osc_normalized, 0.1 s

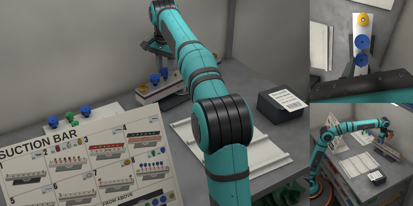R 771 -386 131, 0 0 -100, 98 21 0, 36. Base. Camera -123 393 849, 63 -51 -59, -65 -76 -4

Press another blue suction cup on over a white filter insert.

[-0.001, 0.000, -0.015, 0.000, 0.000, 0.000, 0.99, 0.000, 0.000, 0.000]
